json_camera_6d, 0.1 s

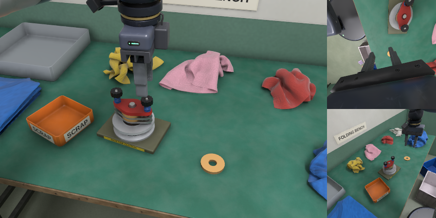R -35 -50 542, 1 77 63, 14 -63 77, 42. Camera 559, 0 -77 -64
{"arm": {"position": [-0.035, -0.050, 0.542], "rotation": [-0.990, -0.087, 0.115, 0.144, -0.627, 0.765], "gripper": 0.042}}

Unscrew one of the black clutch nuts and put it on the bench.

{"arm": {"position": [-0.034, -0.070, 0.568], "rotation": [-0.836, -0.345, 0.427, 0.549, -0.536, 0.641], "gripper": 0.042}}
